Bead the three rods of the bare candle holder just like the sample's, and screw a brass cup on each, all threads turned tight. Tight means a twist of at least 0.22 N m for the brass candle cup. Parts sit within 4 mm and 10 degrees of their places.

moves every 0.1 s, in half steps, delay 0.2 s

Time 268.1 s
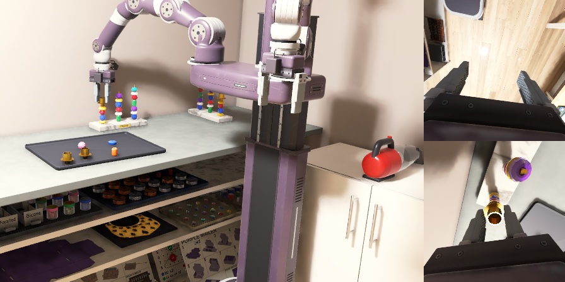C516 R389604764500600500597500475027e433501736 L543560548500600499569499427094e554452595

hold
R502498499500508500500
R502498499500544500500
R502498499500580500500
R500498500502596499500
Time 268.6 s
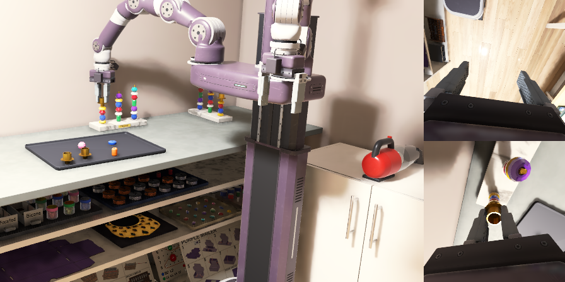C516 R389604764500600500595500468027e433501736 L543560548500600499569499427094e554452595

R500498500502598499500
R500498500500598500500
R500498500500598500500
R500498500500598500500
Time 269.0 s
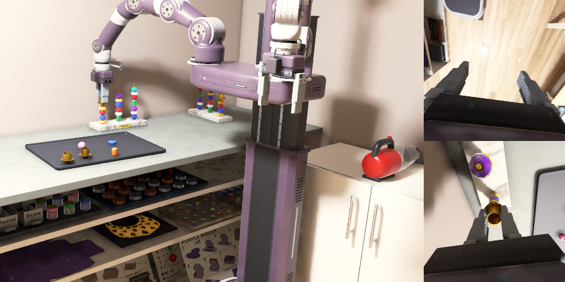C516 R389604764500600500549500413027e433501736 L543560548500600499569500427094e554452595

R500498500500598500500
R500498500500600500500
R501498502500600500500
R501498502502598499500
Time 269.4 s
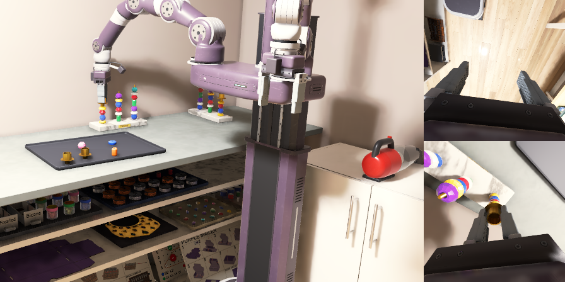C516 R389604764500600500476500403027e433501736 L543560548500600499569500427094e554452595

R501498502502598499500
R501498502502598499500
R501498502502600499500
R501498502502598499500
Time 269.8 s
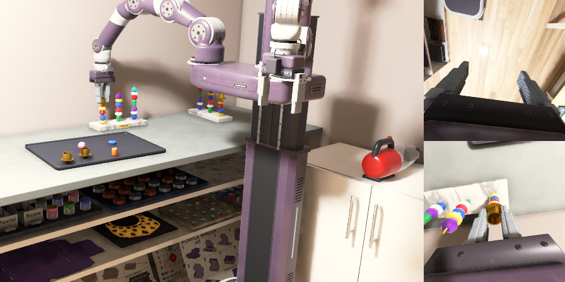C516 R389604764500600500415500447027e433502736 L543560548500600499569500427094e554452595

R501498502502598499500
R501498502502598499500
R501498502502598499500
R501498502502598499500
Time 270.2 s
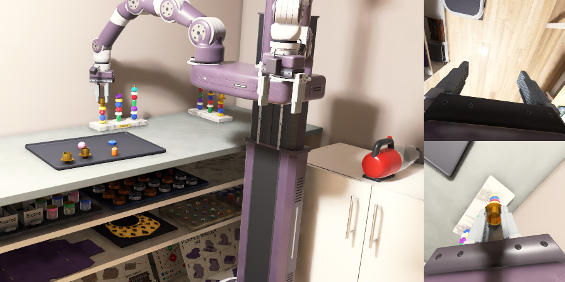C516 R389604764500600500402500520027e433502736 L543560548500600499569500427094e554452595

R503498501502598499500
R503498501502598499500
R503498501502592499500
R503498501500556500500
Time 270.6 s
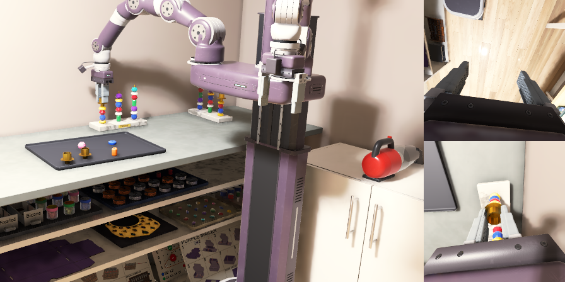C516 R389605764500600500443500582027e433502736 L543560548500600499569500427094e554452595

hold
hold
hold
R503498501500500500510
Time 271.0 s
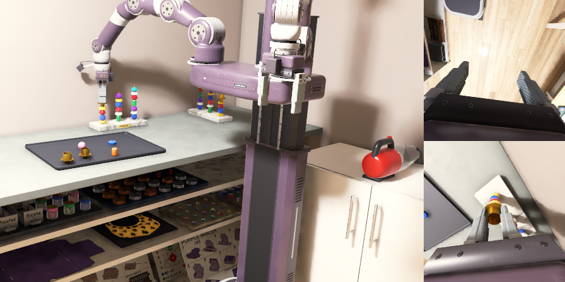C516 R389605764500600500474500597027e433502736 L543560548500600499569500427094e554452595

hold
hold
hold
R502496499500476500500
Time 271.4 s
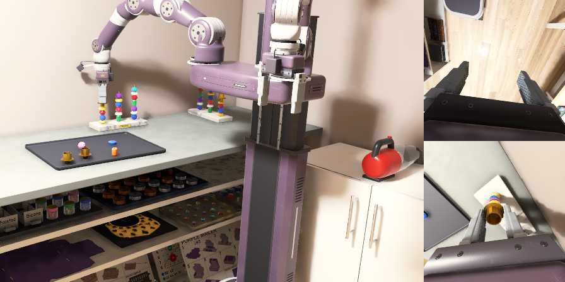C516 R389605764501600500474500597037e433502736 L543560548500600499569499427094e554452595

R502496499500436500500
R502498499501410502500
R504498499498404501500
R504498499498402501500
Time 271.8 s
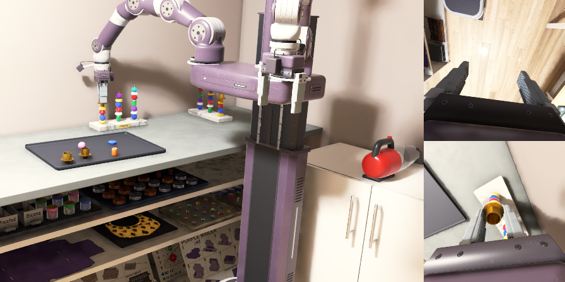C516 R388604764500600500445500583037e433502736 L543560548500600499569499427094e554452595

R502498499500402500500
R502498499500402500500
R502496499500402500500
R502496499498402501500
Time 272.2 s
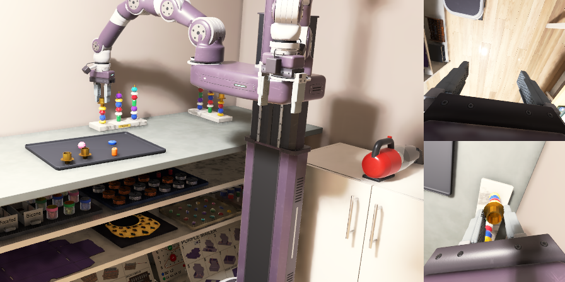C516 R389605764500600500403500522037e433502736 L543560548500600499569499427094e554452595

R502498499498402501500
R502498499500402500500
R502498499500402500500
R502498499500402500500
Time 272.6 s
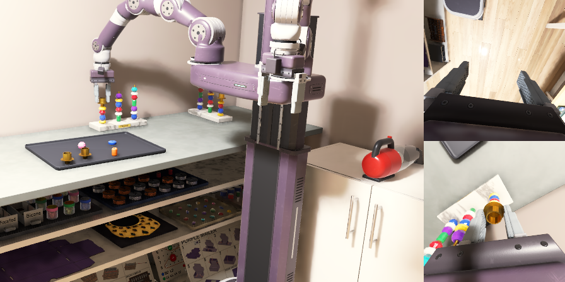C516 R389604764500600500414500449037e433502736 L543560548500600499569499427094e554452595

R504498499500402500500
R504498499498402501500
R502498499498400501500
R502498499500400500500
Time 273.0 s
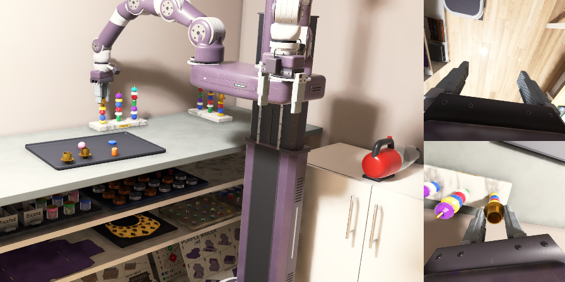C516 R389604764500600500473500404037e433502736 L543560548500600499569499427094e554452595

R504498499500402500500
R502496499500402500500
R502496499500402500500
R502498499500402500500
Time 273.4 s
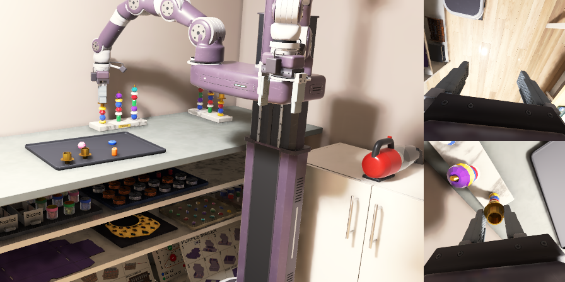C516 R389605764500600500547500412037e433502736 L543560548500600499569499427094e554452595

R502498499499402503500
R502498499498426501500
R503496501500466500500
hold
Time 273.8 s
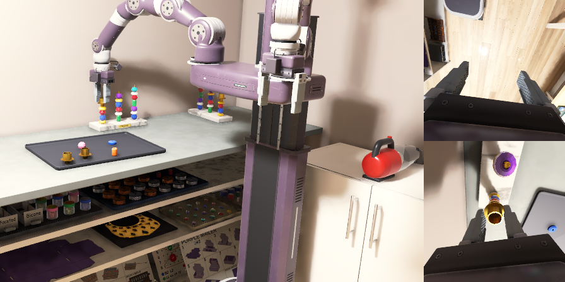C516 R389605764500600499594500466037e433502736 L543560548500600499569499427094e554452595

hold
R504498499500500500500
hold
hold
R502498499501500502463
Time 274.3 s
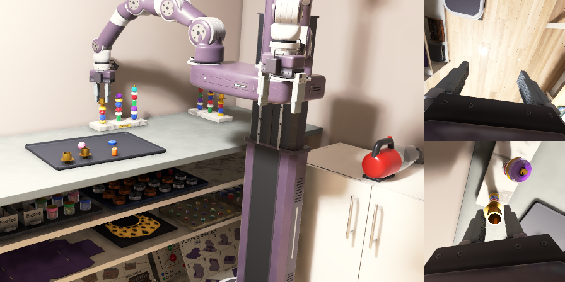C516 R389605764500600500597500474037e433502736 L543560548500600499569499427094e554452595

hold
R502496499
hold
R502496499500524500500
R502496499500564500500
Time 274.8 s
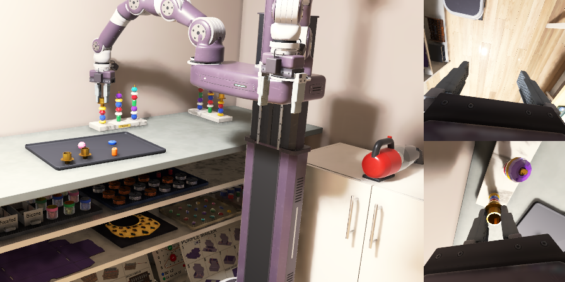C516 R389605764500600500597500475027e433502736 L543560548500600499569499427094e554452595

R502496499500590500500
R500496500502596499500
R500496500502598499500
R500496500500598500500
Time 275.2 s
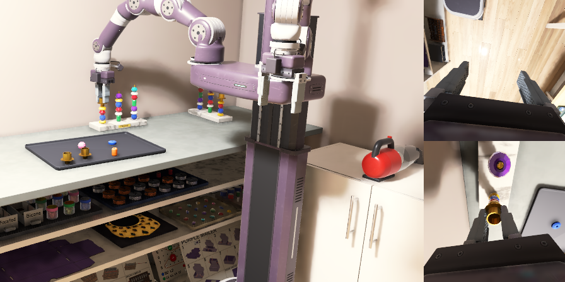C516 R389605764500600500572500430027e433502736 L543560548500600499569499427094e554452595

R500496500500598500500
R500496500500598500500
R500496500500598500500e496494501 Le500502500
R500496500500598500500
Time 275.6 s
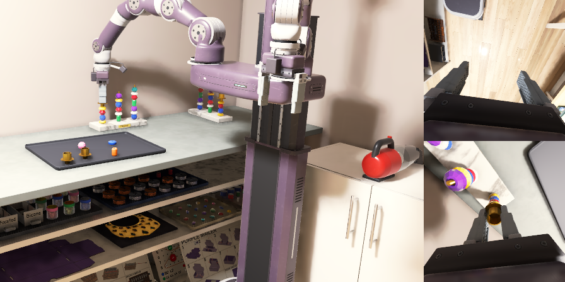C516 R389605764500600500504500400026e433502736 L543560548500600499569500427094e554452595

R501496502502598499500
R501496502502600499500
R501496502503600501500
R501496502503598501500
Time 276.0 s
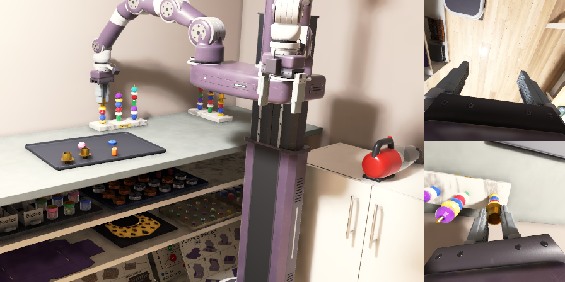C516 R389605764500600500434500425027e432502736 L543560548500600499569500427094e554453595

R501496502502598499500
R501496502502598499500
R501496502502598499500
R501496502502598499500
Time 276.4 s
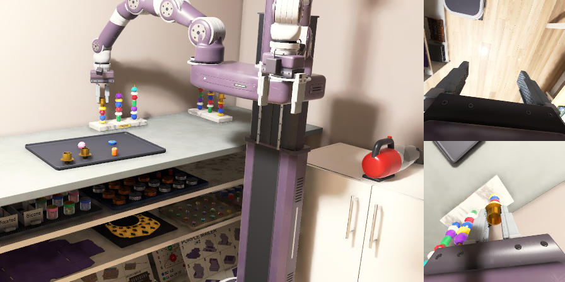C516 R389605764500600500400500491026e432502736 L543560548500600499569500427094e554453595

R503496501502598499500
R503496501502598499500
R503496501502598499500
R503496501500598500500
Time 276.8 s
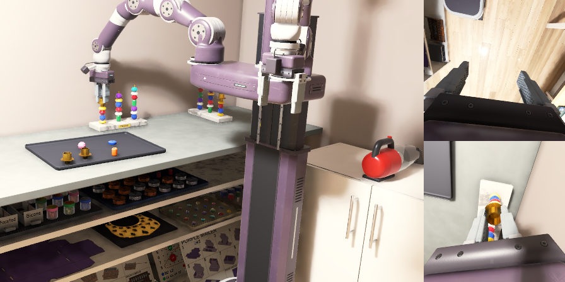C516 R389605764500600500422500562027e432502736 L543560548500600499569499427094e554453595

R503496501500574500500
R503496501500534500500
hold
hold
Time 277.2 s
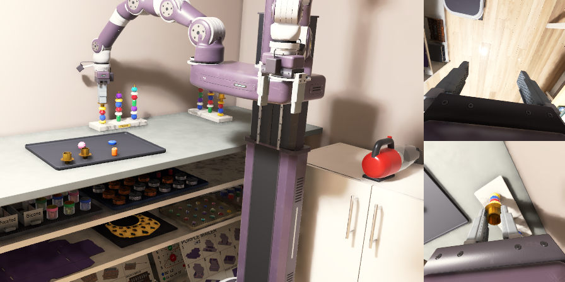C516 R388605764500600500472500596026e433502736 L543560548500600499569499427094e554453595

R503496501500500500510
hold
hold
hold
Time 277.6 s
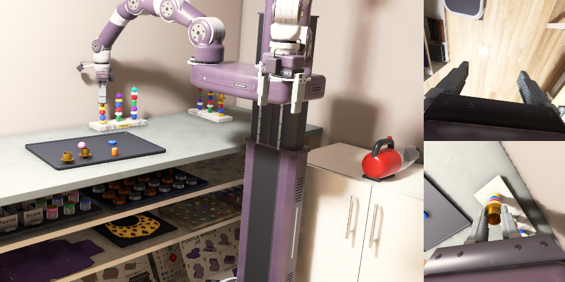C516 R388605764500600500474500597037e433502736 L543560548500600499569499427094e554452595

R504498499500492500500
R504498499500458500500
R502498499500420500500
R502498499500404500500
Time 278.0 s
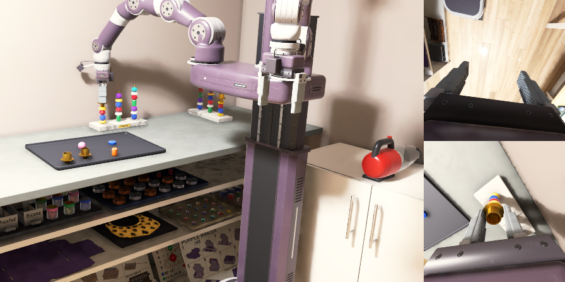C516 R389604764500600500467500595036e433502736 L543560548500600499569499427094e554453595

R502498499500402500500
R502496499498402501500
R502496499498400501500
R504498499500400500500
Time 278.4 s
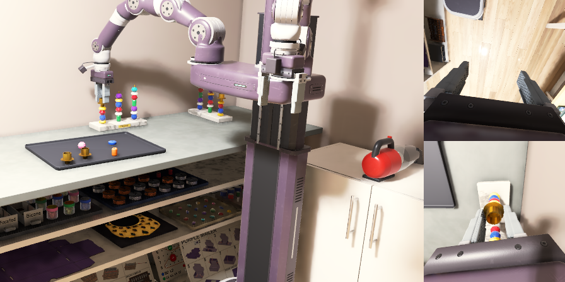C516 R388605764500600500413500549036e433502736 L543560548500600499569499427094e554453595

R504498499500402500500
R502498499498404501500
R502498499498404501500
R502498499500402500500
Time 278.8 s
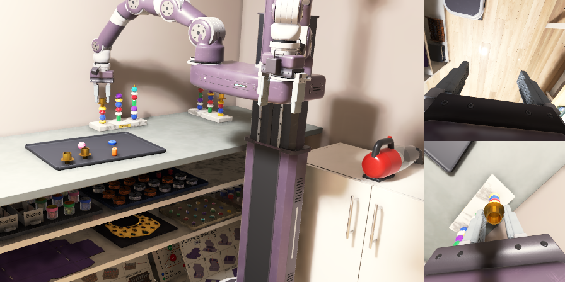C516 R389604764500600500403500475036e433502736 L543560548500600499569499427094e554453595

R502496499500402500500
R502496499500402500500
R504498499500402500500
R504498499498402501500
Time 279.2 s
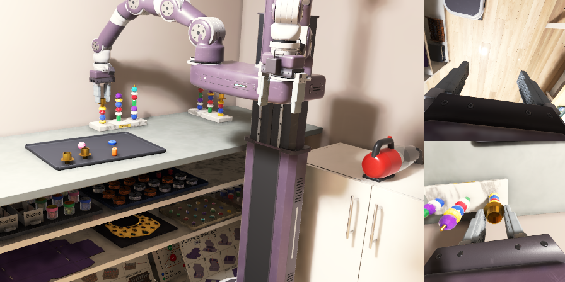C516 R388604764500600500447500415036e433502736 L543560548500600499569499427094e554453595

R502498499498402501500
R502498499500402500500
R502498499500400500500
R502498499500402500500
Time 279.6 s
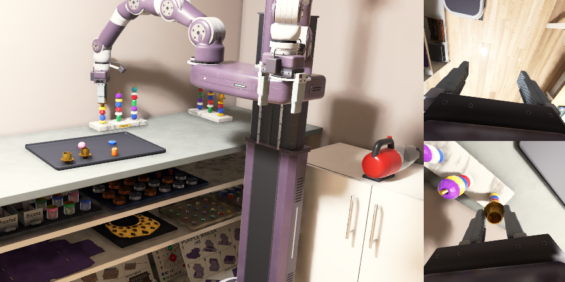C516 R388604764500600500520500402036e433502736 L543560548500600499569499427094e554453595

R504498499500402500500
R504496499500402500500
R502496499499410503500
R502498499499444503500
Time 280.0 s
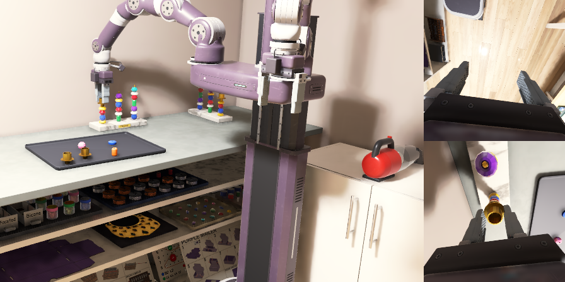C516 R389605764500600500582500443036e433502736 L543560548500600499569499427094e554453595

hold
R503496501500498500500
hold
R502498499
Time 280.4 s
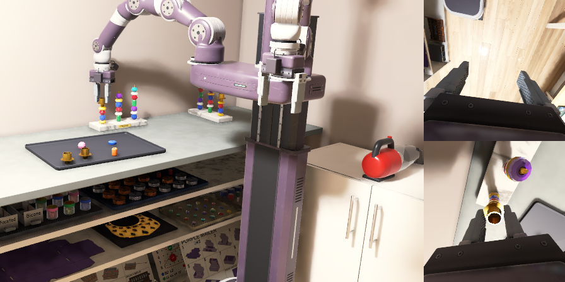C516 R389605764500600499597500475036e433502736 L543560548500600499569499427094e554453595

hold
hold
R502498499500500500464
hold
hold
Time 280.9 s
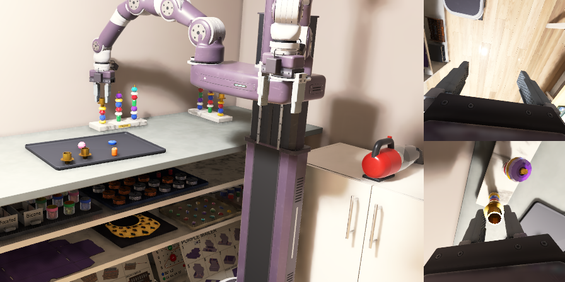C516 R389605764500600499597500474036e433502736 L543560548500600499569499427094e554453595

hold
R502498499502522499500
R502498499502564499500
R502496499500590500500
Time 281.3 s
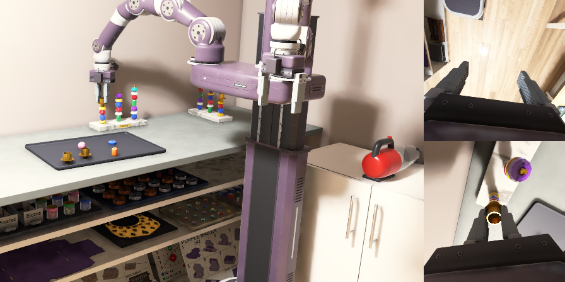C516 R389605764500600500595500468026e433502736 L543560548500600499569500427094e554453595

R500496500500596500500
R500496500500598500500
R500496500500598500500
R500496500500598500500
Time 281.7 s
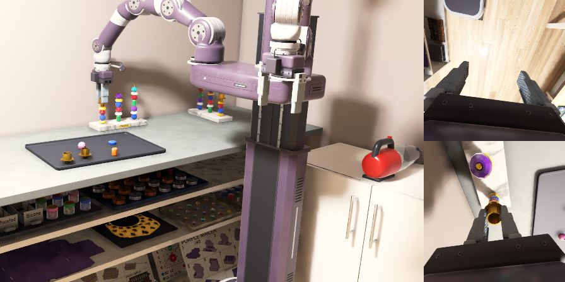C516 R389605764500600500549500413026e433502736 L543560548500600499569500427094e554453595

R500496500502598499500
R500496500502598499500
R501496502501598502500
R501496502501600502500
